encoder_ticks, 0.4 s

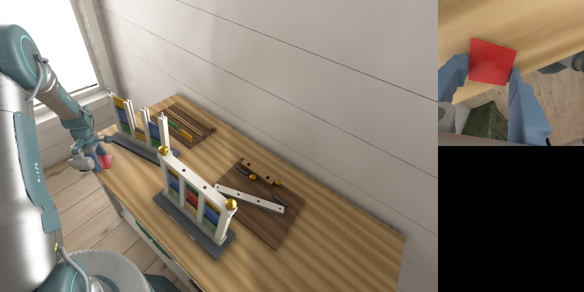R joints -55 50 100 2 37 -82, 330 439 752, -9 -9 -99, -70 -70 12, 73. Torso joints 144. Base. Camera 141 -202 1500, 60 32 -73, 56 -82 11
1421,2613,3184,2071,2473,1119,73,144,0,0,2048

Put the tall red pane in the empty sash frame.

1418,2600,3221,2074,2455,1120,73,144,0,0,2048
